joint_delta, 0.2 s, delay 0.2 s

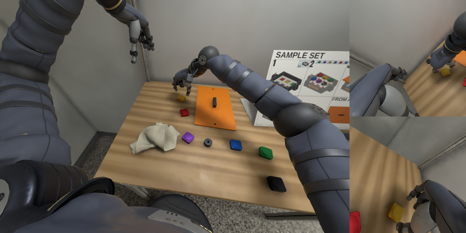R joints 86 -1 -76 62 82 -62 -17, 599 163 61, 14 -2 -99, 25 97 2, 35, tips 15 13 125, 15 81 126, 6 44 74, -10 40 66, -22 39 60. L joints 103 58 -59 108 81 -104 46, 493 279 267, 0 0 -100, -100 0 0, 96, tips 15 12 123, 21 -106 124, 4 -106 125, -13 -107 122, -28 -104 102. Torso joints 565. Base. Head 20 49. Camera 124 27 424, 62 23 -75, 34 -94 0

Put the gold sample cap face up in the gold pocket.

R470504490505481522498494t500506500i500495500m500500500r500499499l500500499
